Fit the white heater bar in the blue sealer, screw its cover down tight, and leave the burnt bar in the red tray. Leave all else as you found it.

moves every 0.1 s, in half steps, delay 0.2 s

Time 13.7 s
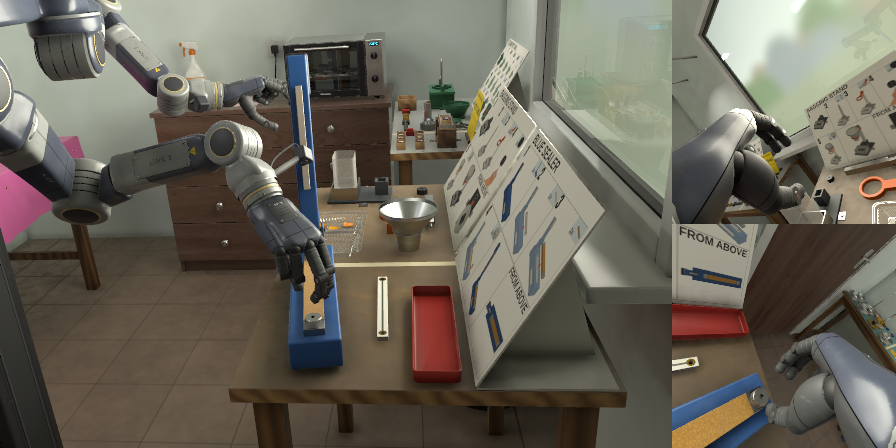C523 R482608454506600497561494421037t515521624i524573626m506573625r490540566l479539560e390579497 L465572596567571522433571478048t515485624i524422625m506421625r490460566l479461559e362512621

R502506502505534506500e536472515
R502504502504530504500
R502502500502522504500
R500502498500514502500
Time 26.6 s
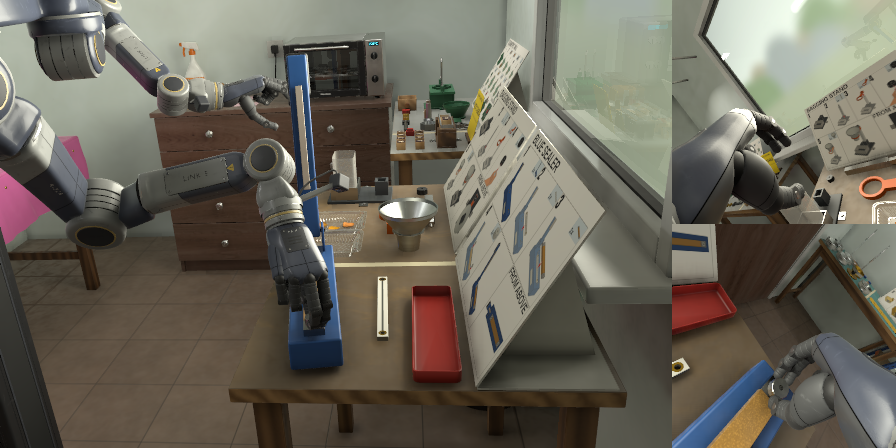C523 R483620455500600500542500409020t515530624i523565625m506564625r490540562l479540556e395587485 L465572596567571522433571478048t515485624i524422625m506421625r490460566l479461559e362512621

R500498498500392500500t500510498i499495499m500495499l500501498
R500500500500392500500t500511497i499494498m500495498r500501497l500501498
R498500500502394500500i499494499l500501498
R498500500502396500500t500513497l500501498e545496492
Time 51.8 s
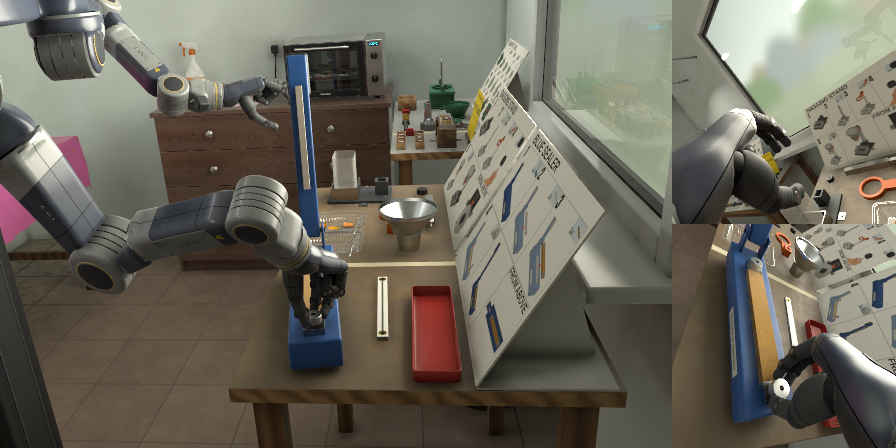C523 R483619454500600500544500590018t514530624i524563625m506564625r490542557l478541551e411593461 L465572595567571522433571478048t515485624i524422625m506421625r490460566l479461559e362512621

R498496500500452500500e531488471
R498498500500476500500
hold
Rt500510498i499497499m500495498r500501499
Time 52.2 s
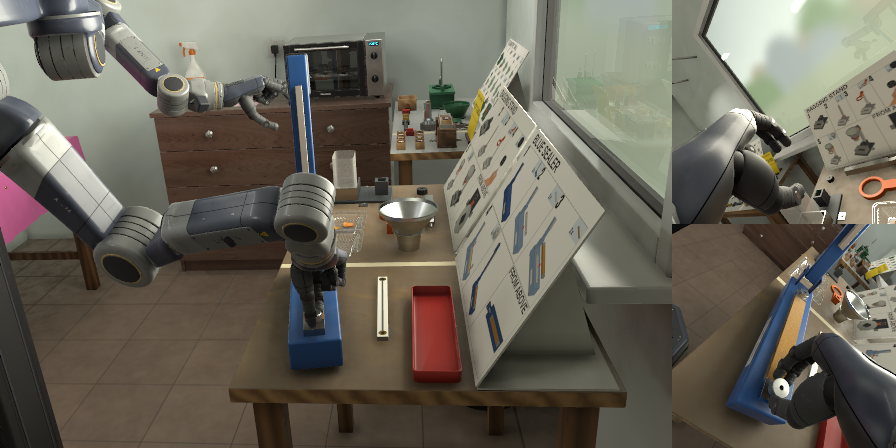C523 R483618454500600500499500600018t515530624i524563625m506563625r490542556l478542551e421589456 L465572596567571522433571478048t515485624i524422625m506421625r490460566l479461559e362512621

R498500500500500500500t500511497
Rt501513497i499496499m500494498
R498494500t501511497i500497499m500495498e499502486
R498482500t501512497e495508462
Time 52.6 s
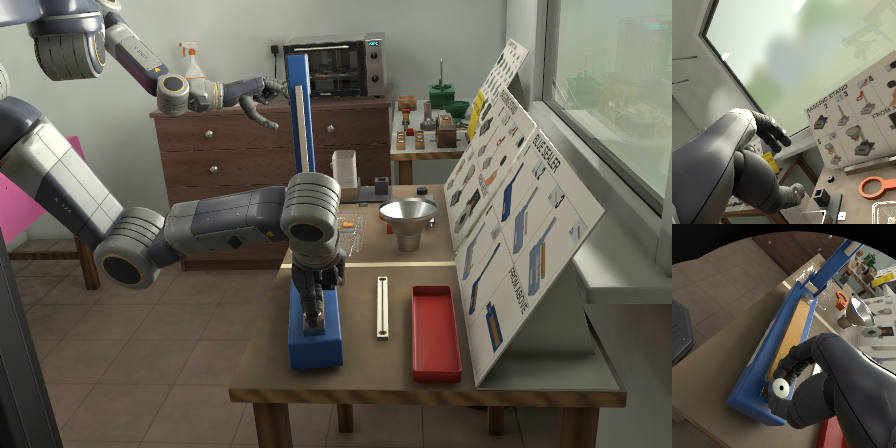C523 R483618454500600500496500600019t515530624i523563625m506563625r490543556l478542551e421589455 L465572595567571522433571478048t515485624i524422625m506421625r490460566l479461559e362512621

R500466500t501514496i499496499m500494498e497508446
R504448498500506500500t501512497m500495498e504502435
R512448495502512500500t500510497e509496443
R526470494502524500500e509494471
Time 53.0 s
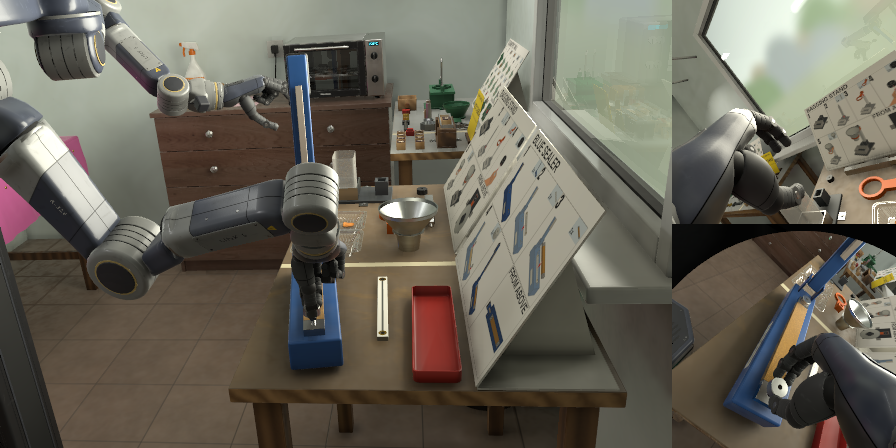C523 R483614455500600500496500600018t515531624i524565625m506563625r490543555l478542551e421590448 L465572596567571522433571478048t515485624i524422625m506421625r490460566l479461559e362512621

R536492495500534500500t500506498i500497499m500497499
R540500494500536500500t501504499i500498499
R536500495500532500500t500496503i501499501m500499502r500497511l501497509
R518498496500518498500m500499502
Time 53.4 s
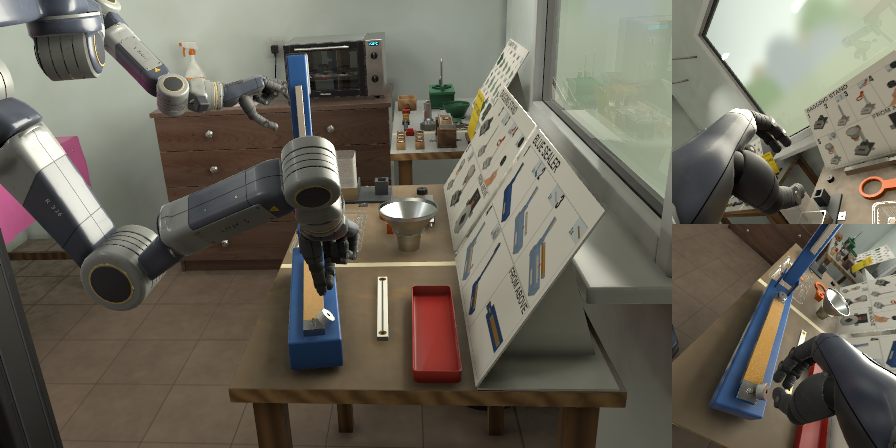C523 R488607454500600500510500600004t515540622i523560624m506559623r490543555l478542551e423589440 L465572595567571522433571478048t515485624i524422625m506421625r490460566l479461559e362512621

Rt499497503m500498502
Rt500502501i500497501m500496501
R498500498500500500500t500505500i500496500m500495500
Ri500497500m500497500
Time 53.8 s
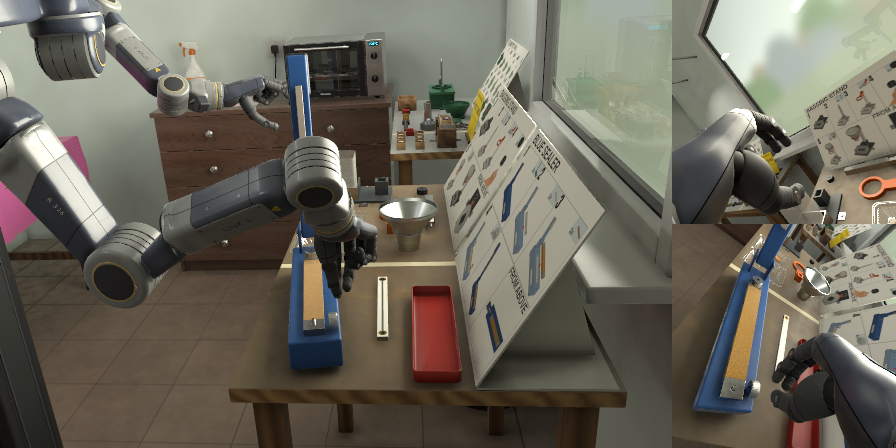C523 R494607453500600500528500596006t515537624i524559625m506557625r490540566l479539559e423589441 L465572596567571522433571478048t515485624i524422625m506421625r490460566l479461559e362512621

R498498498500528500500t500489500i500508500m500511500
R498498498500572500500t500480500i500517500m500520500
R498500498500598500500i500516500
R496498500500604500500
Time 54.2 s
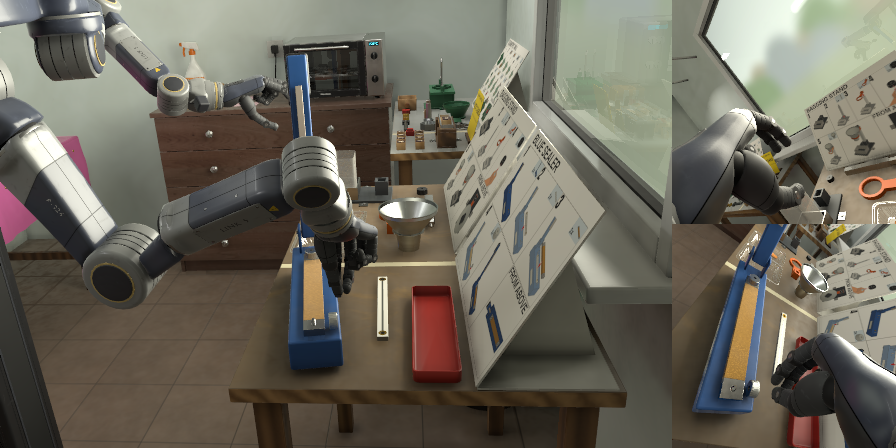C523 R494607453500600500537500593001t515540624i524557625m506555626r490540566l479539560e421590442 L465572595567571522433571478048t515485624i524422625m506421625r490460566l479461559e362512621

R498498500500604500500
R500500498498604498500
R500500498498604500500
R498500500500604500500
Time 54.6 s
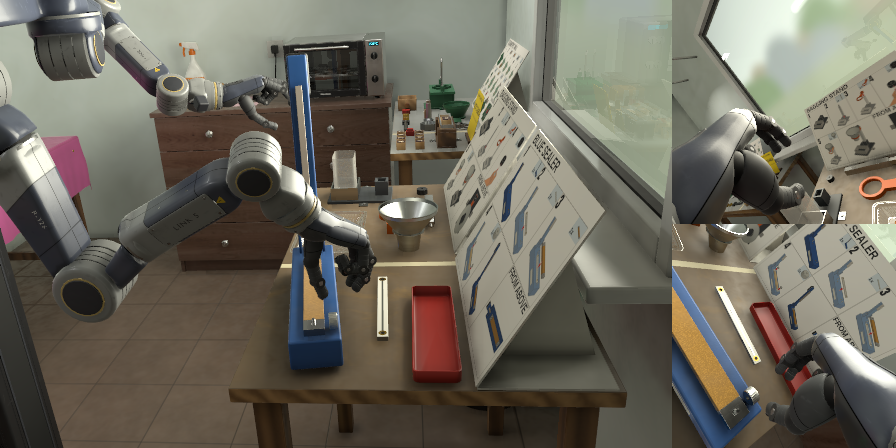C523 R493607453499600500591501540036t515522624i524572625m506573626r490540566l479539560e407597447 L464572596567571522433571478048t515485624i524422625m506421625r490460566l479461559e362512621

R498500500500606500500
R500500498498606500500
R500498498498604500500
R500498498498604500500
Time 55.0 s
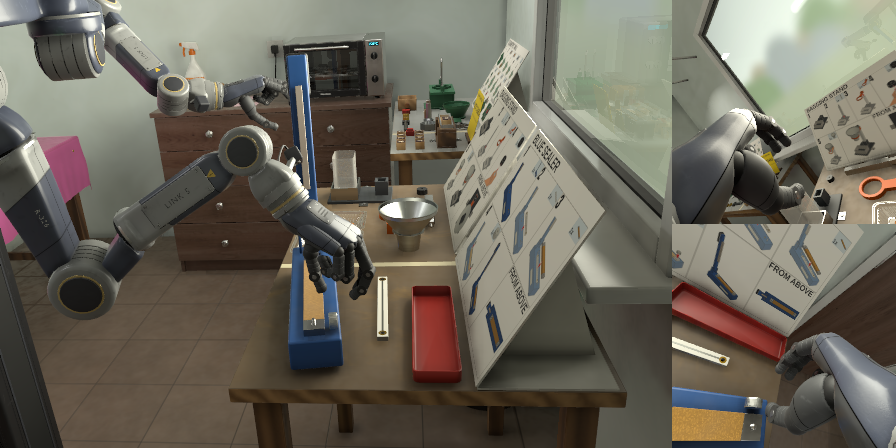C523 R493607453500600501592501462037t515521624i524573625m506573626r490540566l479539560e404598452 L465572596567571522433571478048t515485624i524422625m506421625r490460566l479461559e362512621

R498500498498606502500
R498500500498606502500
R496500500498576504500
R496504500499532508500
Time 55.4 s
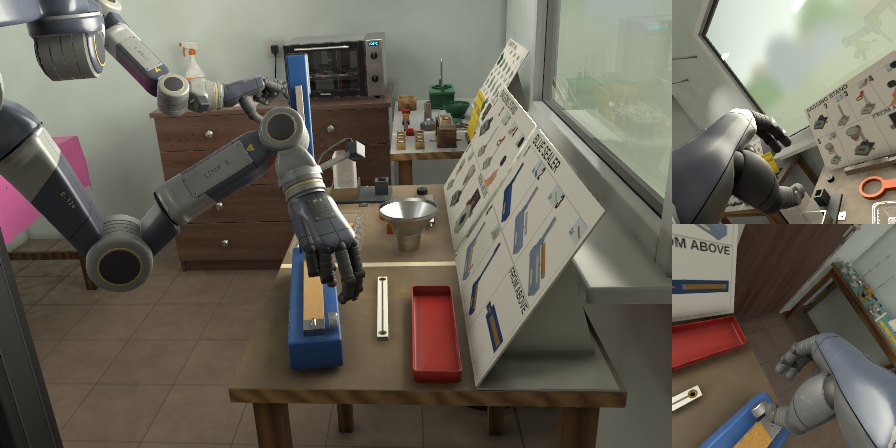C523 R494607453501600501536500407037t515521624i524573625m506573626r490540566l479539560e415591462 L465572596567571522433571478048t515485624i524422625m506421625r490460566l479461559e362512621

R494510503499508516500e518480516
R492514505500502522500e516478523
R493518507500500524500e516476525
R493520507500498522500e516476523
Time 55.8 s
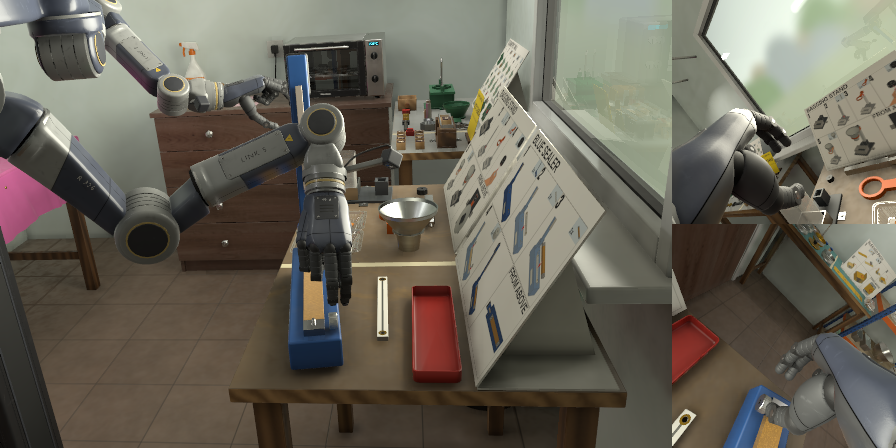C523 R493609454494600500501500400037t515521624i524573625m506573626r490540566l479539560e423584467 L465572596567571522433571478048t515485624i524422625m506421625r490460566l479461559e362512621

R492516505500498518500e513480515
R494510503501500512500
R496504500501500508500
hold
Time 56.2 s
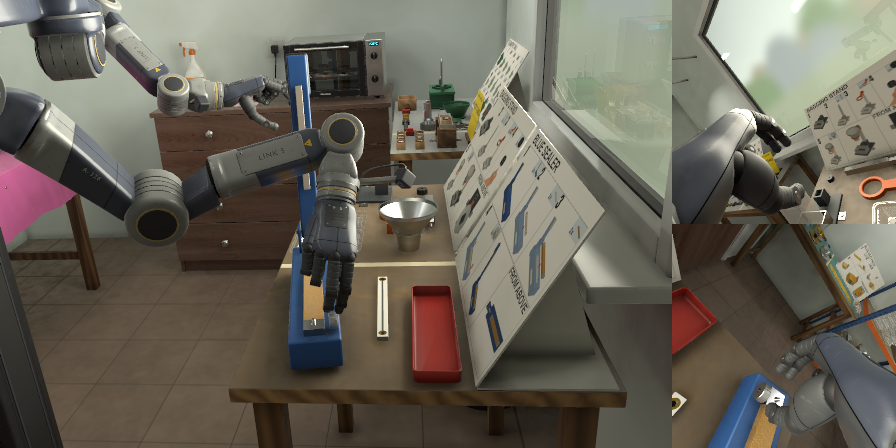C523 R491613456477597499502500400037t515521624i524573625m506573626r490540566l479539560e426579472 L465572596567571522433571478048t515485624i524422625m506421625r490460566l479461559e362512621

hold
R498502498
R498510498
R498520496
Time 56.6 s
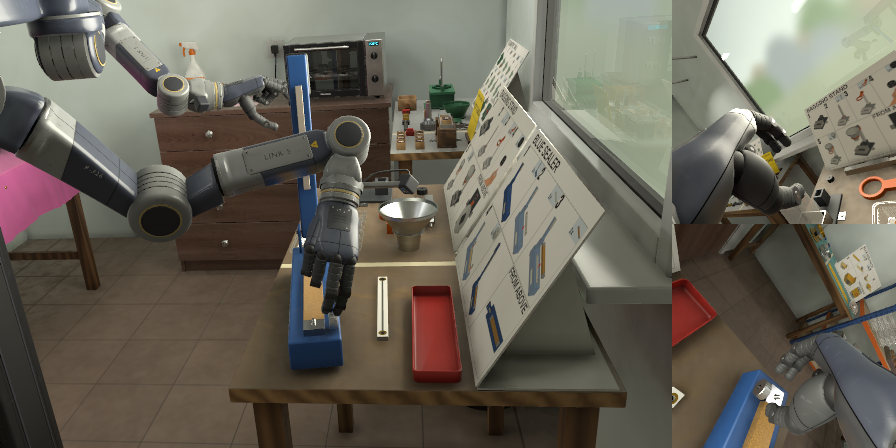C523 R491613456474597499502500400037t515521624i524573625m506573626r490540566l479539560e427578472 L465572596567571522433571478048t515485624i524422625m506421625r490460566l479461559e362512621

R498524496
R498524498t500505500i500495500m500495500
R498522498t500506500m500494500
R498520498i500495500
